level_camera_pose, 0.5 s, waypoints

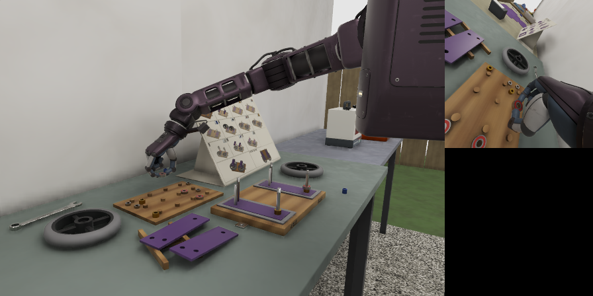R -157 243 773, -1 100 0, -76 0 -64, 8, tips 15 24 90, 15 53 92, 6 37 55, -8 35 49, -18 34 44. Base. Camera 307, 0 21 98, 100 -1 0
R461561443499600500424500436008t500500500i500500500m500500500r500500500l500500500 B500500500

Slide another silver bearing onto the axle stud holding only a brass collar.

R469550430500600500417500444000t500503499i500495498
